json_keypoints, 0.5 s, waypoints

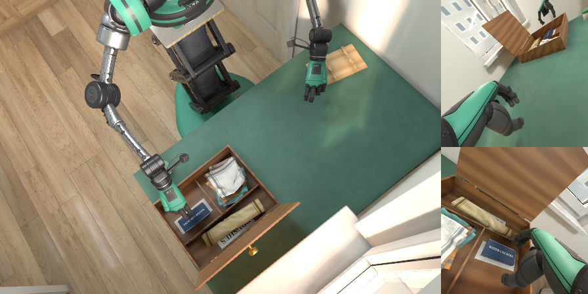R 587 -435 918, 1 0 -100, 99 -14 2, 67, tips 15 6 125, 24 88 126, 6 88 126, -10 40 66, -21 39 60. L 526 196 904, 19 -17 -97, -69 68 -25, 30, tips 15 -24 125, 24 -69 125, 6 -69 125, -10 -40 66, -21 -39 60. Base. Camera 960 -348 2203, -34 11 -93, 58 81 -12
{"right": {"points": [585.4, -434.6, 1038.2, 543.9, -428.8, 917.5, 630.5, -441.3, 918.8], "thumb": [15.2, 5.5, 124.6], "index": [24.0, 88.2, 125.5], "middle": [5.9, 87.8, 125.8], "ring": [-10.0, 40.1, 65.9], "little": [-21.5, 39.0, 59.5]}, "left": {"points": [503.5, 216.1, 1020.0, 508.8, 212.6, 897.6, 543.5, 178.6, 910.4], "thumb": [15.0, -23.9, 124.7], "index": [23.6, -69.1, 125.3], "middle": [6.3, -69.2, 125.2], "ring": [-9.8, -40.1, 65.8], "little": [-21.5, -38.9, 59.7]}, "base": [0.0, 0.0, 0.000]}

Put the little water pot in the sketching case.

{"right": {"points": [434.4, -422.5, 1045.1, 398.5, -399.2, 924.8, 472.3, -446.6, 925.5], "thumb": [15.2, 5.8, 124.6], "index": [24.0, 87.9, 125.5], "middle": [5.8, 88.0, 125.9], "little": [-20.9, 39.1, 58.9]}, "left": {"points": [503.4, 216.3, 1020.3, 508.9, 212.8, 897.8, 543.6, 178.9, 910.6], "thumb": [15.1, -23.8, 124.7], "middle": [6.3, -69.3, 125.2], "ring": [-9.8, -40.0, 65.6], "little": [-20.9, -39.0, 59.1]}}
